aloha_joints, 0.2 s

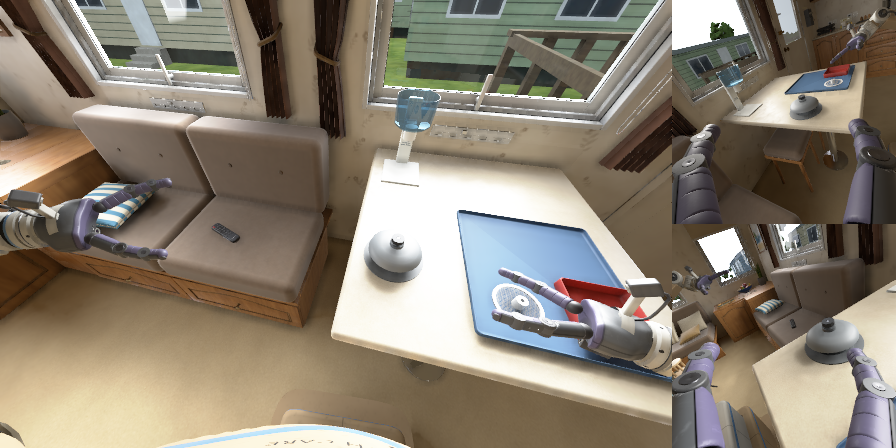R joints -16 44 31 127 -62 24 161, 329 -241 933, 46 87 -19, 79 -50 -37, 126, tips 0 -74 146, 0 74 147. L joints -8 58 40 103 -75 45 117, 354 359 1005, 44 -89 -13, -88 -39 -28, 126, tips 0 75 146, 0 -74 147. Torso joints 417. Base. Head 8 46. Camera 107 13 1287, 69 9 -72, 14 -99 0
[-0.133, 1.020, 0.699, 1.795, -1.308, 0.786, 2.047, 1.00, 0.000, 0.075, 0.146, 0.000, -0.074, 0.147, -0.287, 0.769, 0.538, 2.222, -1.083, 0.417, 2.816, 1.00, 0.000, -0.074, 0.146, 0.000, 0.074, 0.147, 0.417, 0.000, 0.000, 0.000, 0.138, 0.801]

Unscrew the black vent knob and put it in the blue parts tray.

[-0.134, 1.016, 0.706, 1.803, -1.309, 0.783, 2.052, 1.00, 0.000, 0.075, 0.146, 0.000, -0.074, 0.147, -0.291, 0.768, 0.543, 2.221, -1.084, 0.422, 2.813, 1.00, 0.000, -0.074, 0.146, 0.000, 0.074, 0.147, 0.417, 0.021, 0.032, -0.022, 0.138, 0.801]
